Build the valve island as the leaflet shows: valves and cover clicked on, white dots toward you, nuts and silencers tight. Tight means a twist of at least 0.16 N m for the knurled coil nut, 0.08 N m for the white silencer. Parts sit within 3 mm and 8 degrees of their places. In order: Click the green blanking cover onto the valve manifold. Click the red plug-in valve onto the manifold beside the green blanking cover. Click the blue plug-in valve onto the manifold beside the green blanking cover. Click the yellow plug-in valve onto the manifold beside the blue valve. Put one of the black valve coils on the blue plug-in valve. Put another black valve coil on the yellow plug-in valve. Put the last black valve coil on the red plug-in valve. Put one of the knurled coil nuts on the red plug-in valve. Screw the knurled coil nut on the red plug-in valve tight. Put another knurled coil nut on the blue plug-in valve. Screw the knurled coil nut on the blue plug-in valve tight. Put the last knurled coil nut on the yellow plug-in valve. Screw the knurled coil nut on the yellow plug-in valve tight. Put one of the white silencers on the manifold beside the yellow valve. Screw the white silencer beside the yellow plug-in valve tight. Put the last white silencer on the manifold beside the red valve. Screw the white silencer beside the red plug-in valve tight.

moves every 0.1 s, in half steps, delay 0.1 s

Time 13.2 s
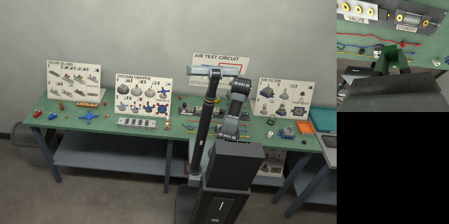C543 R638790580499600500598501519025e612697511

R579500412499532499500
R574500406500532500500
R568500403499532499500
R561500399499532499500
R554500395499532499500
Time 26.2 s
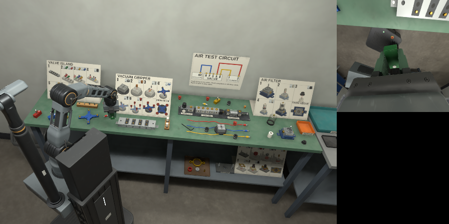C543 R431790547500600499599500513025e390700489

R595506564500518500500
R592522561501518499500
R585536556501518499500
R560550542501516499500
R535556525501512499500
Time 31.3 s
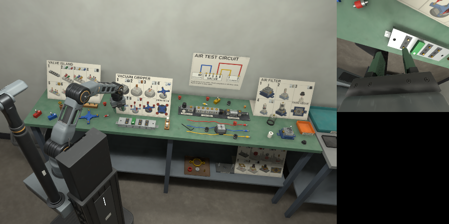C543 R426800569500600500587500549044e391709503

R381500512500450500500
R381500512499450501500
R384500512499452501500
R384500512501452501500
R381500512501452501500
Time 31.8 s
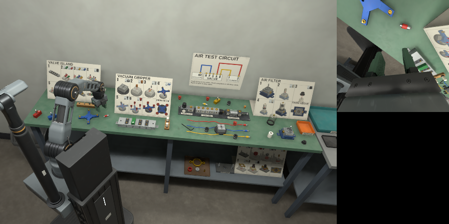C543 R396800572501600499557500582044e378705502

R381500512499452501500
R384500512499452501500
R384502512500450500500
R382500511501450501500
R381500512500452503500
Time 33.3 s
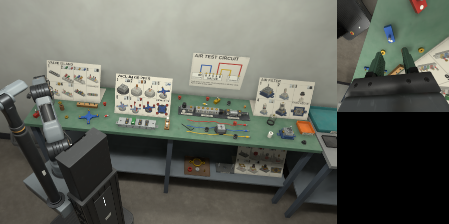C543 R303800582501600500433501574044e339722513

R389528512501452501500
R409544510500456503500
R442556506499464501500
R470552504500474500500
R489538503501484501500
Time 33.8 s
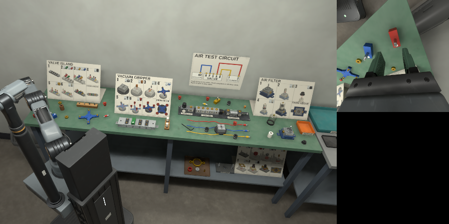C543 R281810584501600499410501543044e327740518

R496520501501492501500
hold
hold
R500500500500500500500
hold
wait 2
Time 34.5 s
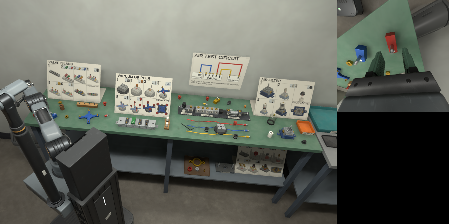C543 R280814584501600500408501538044e327741518

hold
R501520499
R503540497
R503552497
R501550499
R501544499
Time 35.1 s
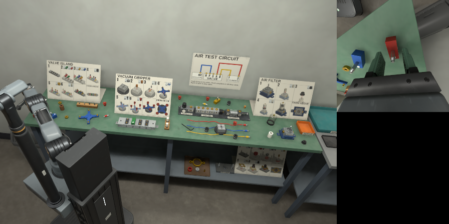C543 R280823584501600500408501538044e326745519

R500538497
R500528500
R500518500
hold
hold
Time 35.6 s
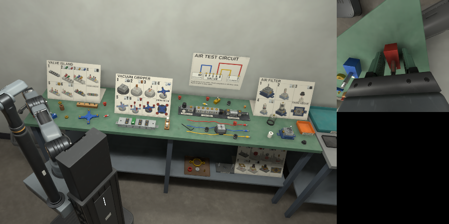C543 R280830583501600499408501538044e325748520

R500500500500500500472
hold
hold
hold
hold
hold
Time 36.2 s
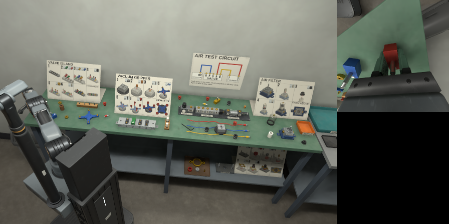C543 R280830584501600500408501538026e325748520

hold
hold
R500478500
R500450500500506500500
R503416500501522501500
R509400497500540500500
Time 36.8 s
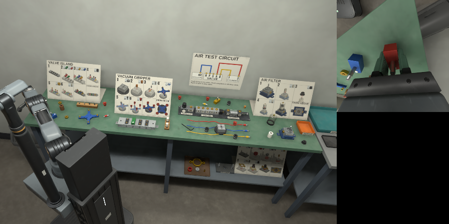C543 R280821584500600500410500544026e326742518

R527394496500548500500
R548404495500550500500
R576428493499550501500
R595454492497548500500
R606478489499548499500
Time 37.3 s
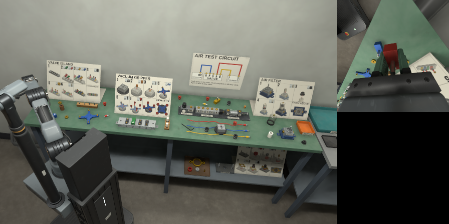C543 R295799582499600500438500578026e337723513

R612492489499550499500
R613498488499550499500
R613500488499550499500
R612500489500548500500
R612500489500548500500
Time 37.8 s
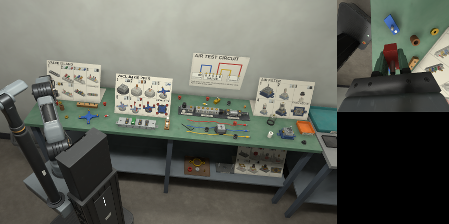C543 R324799579499600500478500598026e351711508

R612500489499548499500
R612500489500550497500
R612498489500550497500
R612498489500548500500
R612500489500548500500
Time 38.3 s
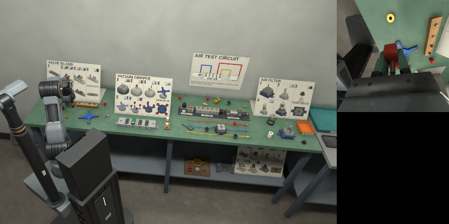C543 R353799576500600500523500597026e363706504

R612500489500550500500
R612500489499550499500
R612498489499548499500
R612498489499548499500
R611500488500548500500
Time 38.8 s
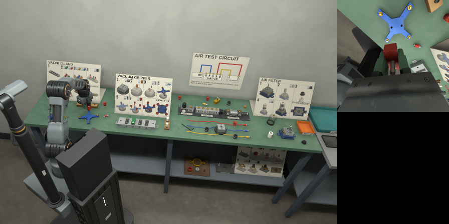C543 R383799573499600499563501578026e374704502

R612500489501550499500
R612500489500550497500
R612498489499548499500
R612500489500548500500
R613500488500550500500
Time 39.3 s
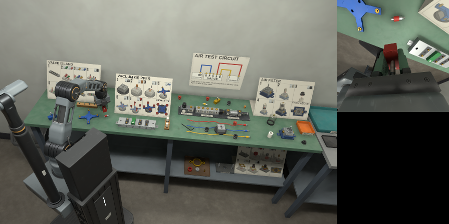C543 R412799570499600500590501543026e386706502

R611500488499550499500
R611502488499548499500
R606504489500546500500
R592510492501540499500
R571516493501532499500
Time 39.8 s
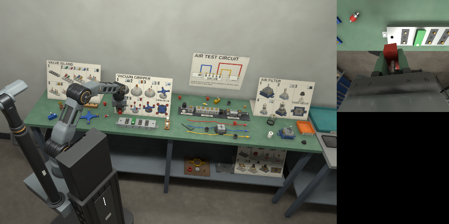C543 R440800567499600500600501502026e398712504

R543518495499522499500
R521514499500514500500
R507508502
hold
hold
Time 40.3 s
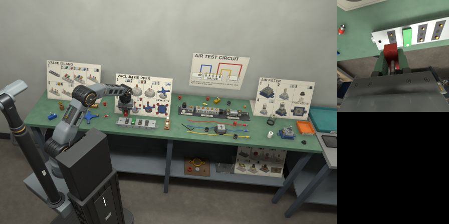C543 R446803566499600500600501490026e402715505

hold
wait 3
R499524501
R499548501
R499560501
R499556501
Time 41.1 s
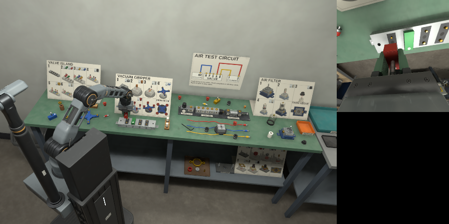C543 R446811566499600500600501490026e404718507

R497548500501500499500
R500538500
R500522500
R500512500
R500510500
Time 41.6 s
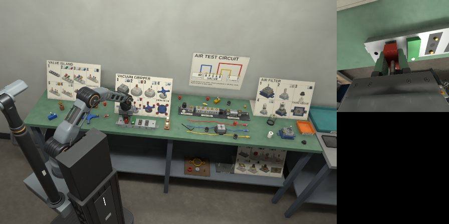C543 R446820567500600500600500490026e405722510

R499512499
R500512500
R499514499
R499520499
R499522499
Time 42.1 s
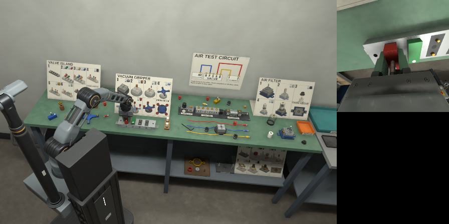C543 R446822567500600501600500490026e406723510

hold
hold
R499506499
R499498499
R499496499
hold
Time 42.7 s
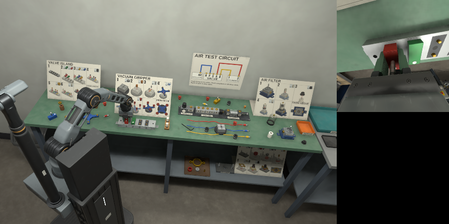C543 R446822567500600500600500490026e406723510

hold
R499498499
hold
hold
hold
R500498500
hold
hold
hold
R500500500500500500514
R500500500500500500508
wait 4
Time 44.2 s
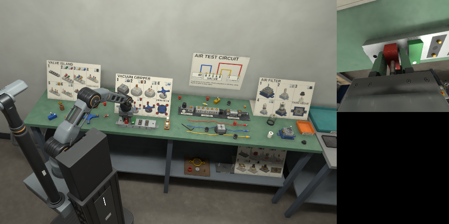C543 R446822567500600500600500490034e406723511

R499494499
R499472499500498500500
R497444500500492500510
R490414501500474500500
R477402502500458500500
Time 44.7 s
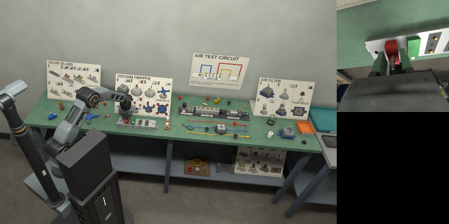C543 R445814566500600500600500495034e403718507

R445424506499450499500
R411458511499448499500
R389484512499448501500
R384494510499450501500
R384500510500450500500
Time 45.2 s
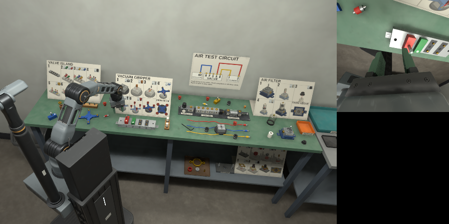C543 R426800569500600500592500539044e390708503

R382502511500448500500
R384502510499448501500
R384500510499450501500
R382500508501450501500
R382500508501450501500
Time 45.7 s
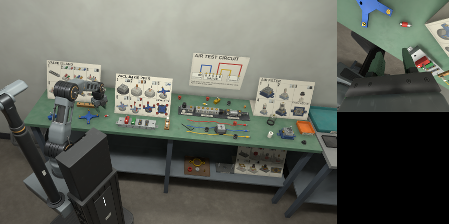C543 R395801571501600500565500576044e378705502

R384500510499450501500
R384500510499450501500
R382502511500448500500
R384500510501448501500
R384500510500450503500
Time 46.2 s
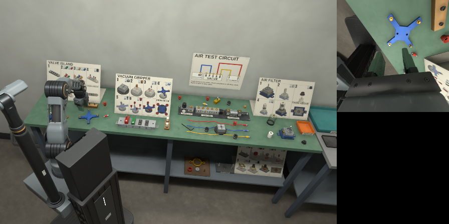C543 R365801573501600500523500597044e366705503

R384500510499450501500
R382500508500450500500
R382500508500450500500
R384502510500450500500
R385508511500448503500
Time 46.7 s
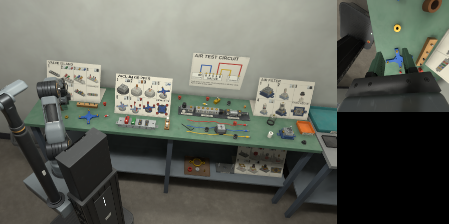C543 R334801576501600499478501597044e354709506

R388522511500448503500
R399538508500452500500
R428552506500458500500
R459556504501468501500
R483542503501480501500
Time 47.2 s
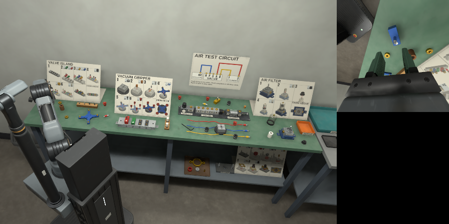C543 R310809578501600499439501579044e342719512

R496526501501488501500
R500512500
hold
hold
hold
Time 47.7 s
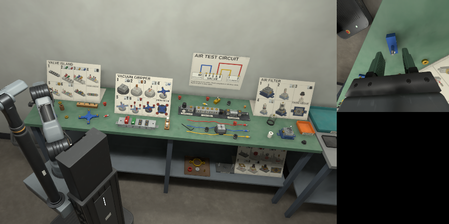C543 R308814578500600500433500574044e341721513

hold
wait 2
R500520500
R500540500
R501552499
R501550499500502500500
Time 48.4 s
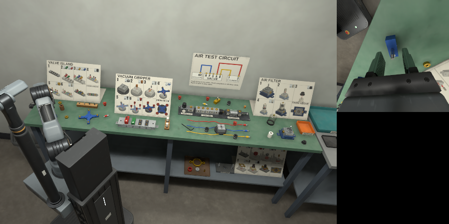C543 R308821578500600500433500575044e340724515

R501544499
R500538500
R500526500
R500516500
hold
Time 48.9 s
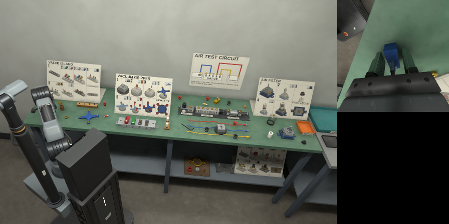C543 R309829578500600500434500575044e339728518

R500502500
R500500500500500500473
hold
hold
hold
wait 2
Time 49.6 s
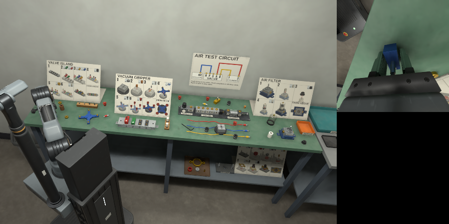C543 R309830578500600500434500575026e339728518

hold
hold
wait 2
R500478500
R500452500500502500500
R500420500500508500500
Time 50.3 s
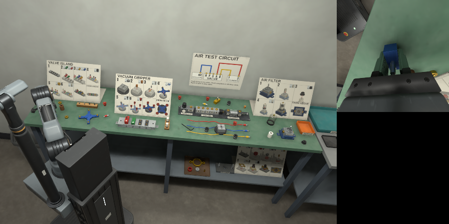C543 R309825578500600500434500575026e340726516

R500400500499512499500
R500390497500516500500
R497392489499516501500
R492398472499516501500
R485410450500516500500
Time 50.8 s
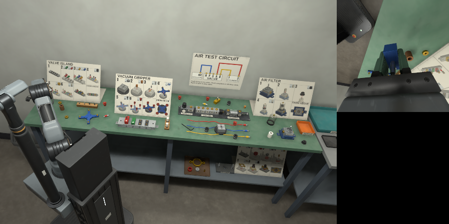C543 R308799575500600500445500583026e344713507

R480434425499516499500
R475458408499516499500
R472480399500516500500
R470494395500516500500
R471500392499518501500
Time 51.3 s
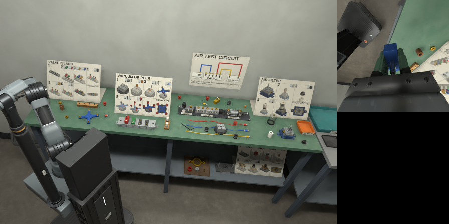C543 R302788552500600500458500591026e346702490

R471500392497518500500
R471500392497516500500
R471500392500516500500
R471500392500516500500
R471500392499516501500
